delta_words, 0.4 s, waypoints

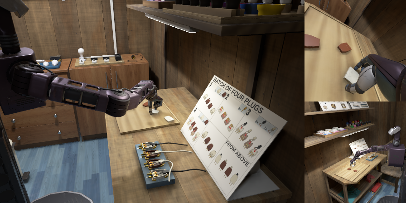R -4 565 1092, 0 100 0, 42 0 91, 29, tips 12 11 105, 13 68 105, 6 36 62, -8 34 55, -18 33 50. Base. Camera 587, -1 42 91, 100 2 0

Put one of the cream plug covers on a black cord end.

R down 1 close 9t500507500i500495500m500500500r500500500l500500500 B500500500
